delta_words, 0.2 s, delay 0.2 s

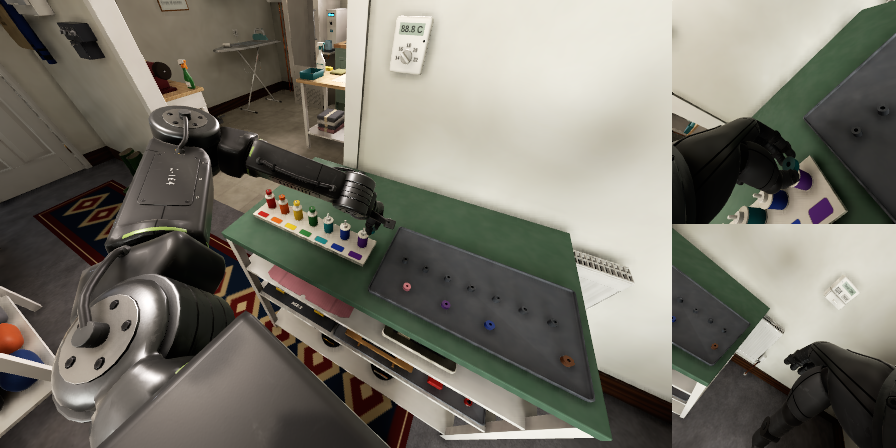R 535 277 -87, 0 100 0, 61 0 79, 81, tips 13 -10 103, 18 89 104, 3 90 105, -11 90 102, -24 88 86. L 95 441 410, 1 100 0, -51 0 -86, 12, tips 13 -27 105, 21 -52 106, 6 -52 105, -8 -35 47, -18 -35 43. Base. Head 38 46. Camera 559, 0 72 70, 100 0 0

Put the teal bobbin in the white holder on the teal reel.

R tipaway 0 L left 89 down 1 away 66 ccw 5 close 12t502487496i498508497m500504498r500501501l500500500 B500500500 E499500
